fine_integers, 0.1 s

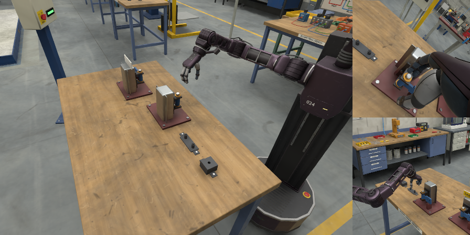R 458 -481 197, 3 11 -99, 98 -19 1, 49, tips 12 8 104, 20 70 106, 5 70 105, -9 34 55, -18 33 50. Base. Camera 1126 95 681, -55 -55 -64, -72 69 3
45759,-48107,19691,-23633,-19575,-1475,4931,1224,833,10426,2038,7000,10556,526,7048,10522,-857,3361,5532,-1835,3267,5035,0,0,0

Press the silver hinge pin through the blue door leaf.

45075,-47333,20145,-23562,-19547,-1474,4942,1237,831,10429,2035,7021,10556,515,6982,10501,-888,3363,5534,-1814,3268,5048,-1,-6,0
